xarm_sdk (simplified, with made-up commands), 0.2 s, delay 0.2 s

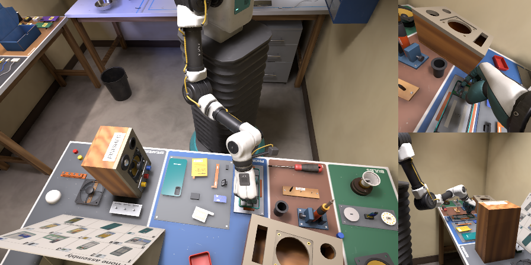R 514 -386 50, 20 17 -97, 65 -76 0, 3, tips 15 34 124, 16 59 125, 7 44 67, -10 41 60, -21 40 54. Base. Camera 650 -675 867, -49 33 -81, 66 75 -9
arm.set_servo_cartesian([513.8, -385.8, 49.6, -179.7, -15.2, 40.7])
arm.set_gripper_position(23)
arm.move_thumb(15.2, 33.5, 123.9)
arm.move_index(15.7, 58.6, 125.2)
arm.move_middle(6.8, 43.7, 67.4)
arm.move_ring(-9.5, 41.2, 60.4)
arm.move_little(-21.1, 40.1, 54.2)
base.move(0.0, 0.0, 0.0)

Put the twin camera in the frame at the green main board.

arm.set_servo_cartesian([526.8, -387.9, 41.6, -180.1, -15.1, 40.3])
arm.set_gripper_position(0)
arm.move_thumb(15.2, 36.6, 123.0)
arm.move_index(16.1, 55.6, 124.4)
arm.move_middle(6.7, 44.5, 66.9)
arm.move_ring(-9.6, 41.2, 60.2)
arm.move_little(-21.2, 40.3, 54.7)
